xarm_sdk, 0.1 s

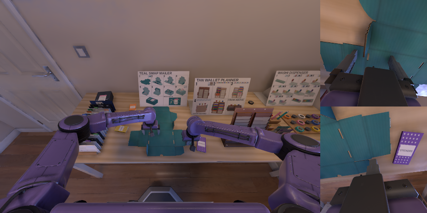R 414 -174 50, 1 2 -100, 1 -100 -2, 0. L 507 64 15, 0 0 -100, 1 -100 0, 94. Base. Head 0 48. Camera 125 0 713, 67 0 -74, 0 -100 0
right.set_servo_cartesian([413.6, -174.3, 50.1, -179.1, -0.4, 0.7])
right.set_gripper_position(0)
left.set_servo_cartesian([507.3, 64.3, 14.8, 180.0, -0.2, 0.8])
left.set_gripper_position(846)
base.move(0.0, 0.0, 0.0)
head.move(0.0, 47.9)

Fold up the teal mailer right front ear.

right.set_servo_cartesian([391.8, -175.1, 29.0, -180.1, 0.2, 0.7])
left.set_servo_cartesian([506.5, 64.3, 3.9, 180.0, 0.2, 0.8])
left.set_gripper_position(850)
head.move(-0.1, 47.8)
